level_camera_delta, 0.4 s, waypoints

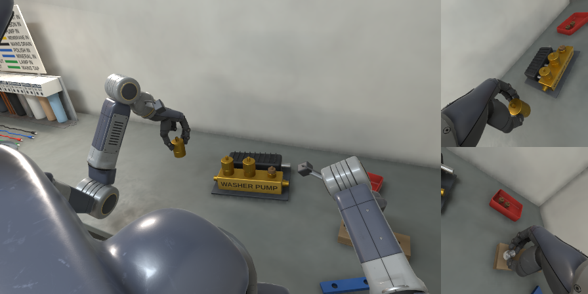R 263 542 498, 0 100 0, 74 0 68, 17, tips 14 30 124, 24 65 126, 6 61 125, -10 43 56, -22 42 51. L -177 417 749, 0 100 0, -68 0 -73, 30, tips 16 -24 124, 24 -70 125, 6 -69 125, -10 -43 56, -22 -42 51. Base. Camera 594, -6 51 86, 99 11 0

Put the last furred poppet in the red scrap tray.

R500493500500500500506t501498500i500502500m500505500r500497507l500498505 L500499500500500500485t502485496i499508498m501506498r500500500l501500500 B500500500
